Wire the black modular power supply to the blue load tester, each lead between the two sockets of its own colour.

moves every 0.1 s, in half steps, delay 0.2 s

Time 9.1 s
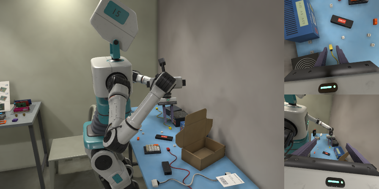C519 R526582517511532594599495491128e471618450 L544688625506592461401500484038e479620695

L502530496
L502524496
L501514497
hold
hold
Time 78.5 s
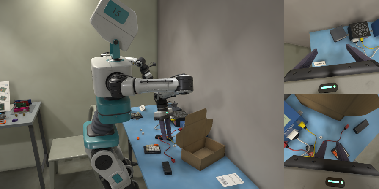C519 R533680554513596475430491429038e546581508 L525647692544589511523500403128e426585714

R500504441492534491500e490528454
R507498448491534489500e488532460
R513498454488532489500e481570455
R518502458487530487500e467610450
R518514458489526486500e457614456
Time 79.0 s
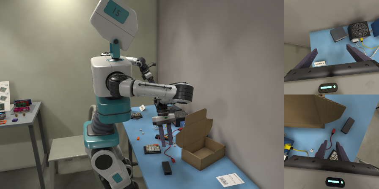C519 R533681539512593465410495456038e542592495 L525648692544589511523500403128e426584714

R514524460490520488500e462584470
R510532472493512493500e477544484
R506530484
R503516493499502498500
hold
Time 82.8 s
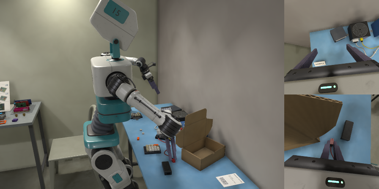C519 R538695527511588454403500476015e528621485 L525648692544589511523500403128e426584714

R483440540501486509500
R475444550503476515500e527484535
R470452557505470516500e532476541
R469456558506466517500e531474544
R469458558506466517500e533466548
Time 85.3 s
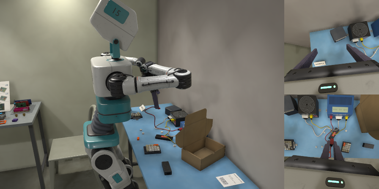C519 R521642594521597508519504402015e547578525 L525647692544589511523500403128e426584714

R541564574505488482500
R540578569502498484500
R539584563501504487500e486556556
R535586558501508487500e482558557
R536590555501510487500e478552557
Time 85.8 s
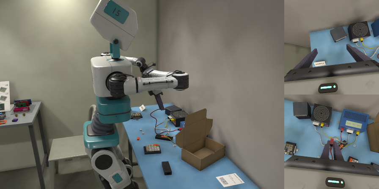C519 R532657613534593515532503405015e545587539 L525647692544589511523500403128e426584714

R533588555501508487500e473548558
R530578547501506490500e474542548
R528566536502506492500
R525554524
R524544515502502499500
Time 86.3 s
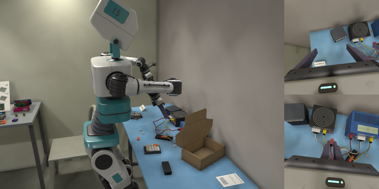C519 R541679627544589512526500403015e538599553 L525648692544589511523500403128e426584714

R530530509
R529518508
R518508505
hold
hold
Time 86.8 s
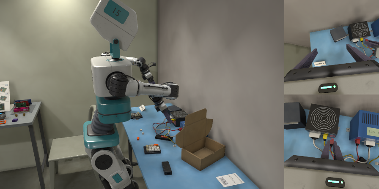C519 R548687631545588511524500403015e537603555 L525648692544589511523500403128e426584714

hold
R503500501
R506500501
R507500503
R508500502
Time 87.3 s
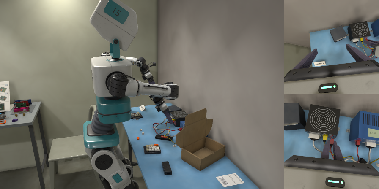C519 R549688631546588512524500403015e537603555 L525648692544589511523500403128e426584714

R508500502
R508500502
R511500502499502498500
R517500504501502497500
R519500504
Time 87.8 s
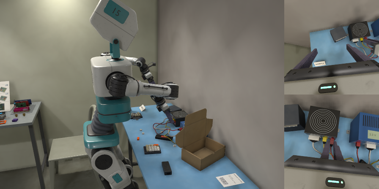C519 R550688631545589511524500403015e537603555 L525647692544589511523500403128e426584714

R524498504501500494500
R528498506
R530498507502500492500
R536498508503500491500
R539496508505500490500
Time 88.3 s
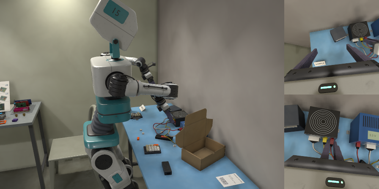C519 R551688632545589511524499403015e536603555 L525647692544589511523500403128e426584714

R544496509
R541496509504500488500
R547496510
R553494511506502487500
R556494514506502487500
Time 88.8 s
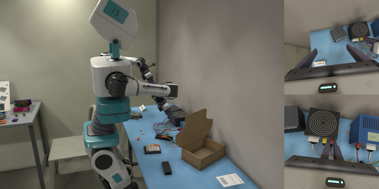C519 R552688632546588511525499403015e536603555 L524647692544589511523500403128e426584714

R562494515
R503504501500500500500
hold
hold
hold
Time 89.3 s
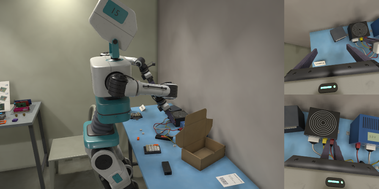C519 R552688632545589510524499403015e536604555 L525648692544589511523500403128e426584714

hold
hold
R498504501
R492504498
hold
hold
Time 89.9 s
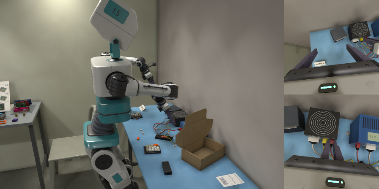C519 R552688632546588511524499403015e536604555 L525648692544589511523500403128e426584714

hold
R493504500
R498504501
R504502502
R509504503501500497500
R515504505502500492500
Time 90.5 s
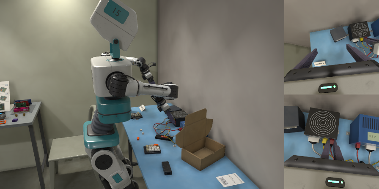C519 R552688632546588511524499403015e536604555 L525647692544589511523500403128e426584714

R522506507502500489500
R527506509504500488500
R533506510506500487500
R538506511505500485500
R544506512
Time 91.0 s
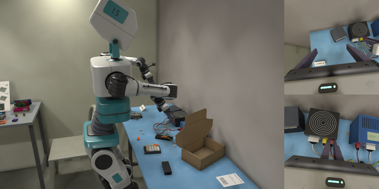C519 R552688632549586511524499403015e536604556 L524647692544589511523500403128e426584714

R546506513
R549506513504498495500
R551504512502498499500
R549504513502500499500
R549504513502500499500
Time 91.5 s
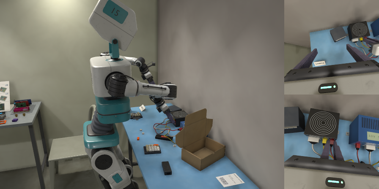C519 R552688632549587511524498403015e536604556 L524647692545589511523500403128e426584714

R549504513503500501500
R549504513503500498500
hold
hold
R538504511
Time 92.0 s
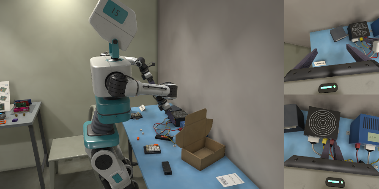C519 R552688632542590508524498403015e536604556 L524647692545589511523500403128e426584714

R527504509
R516502506
R507502503
R507502503
R507502503
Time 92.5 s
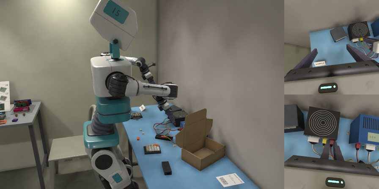C519 R552688632544589509524498403015e536604556 L525647692544589511523500403128e426584714

hold
hold
R500500500500500500500
hold
hold
hold
